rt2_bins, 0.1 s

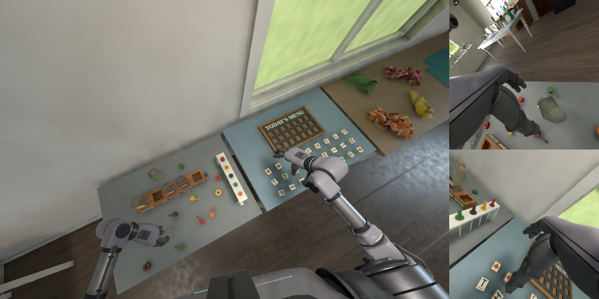R 350 -330 1091, 0 0 -100, 91 42 0, 96, tips 15 -12 123, 26 105 124, 5 106 125, -16 106 122, -40 102 103. L 163 326 977, 1 0 -100, 55 84 1, 80, tips 15 1 124, 25 -94 126, 5 -95 126, -11 -40 66, -27 -38 59. Base. Camera 215 -11 1789, 35 -7 -93, -20 -98 0

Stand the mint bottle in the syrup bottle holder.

0 128 128 128 128 128 128 0 128 128 128 128 128 128 128 128 128 128 128 128 128 128 128 126 129 124 128 128 125 41 128 128 128 128 128 128 128 128 128 128 128 128 128 128 128 128 128 128
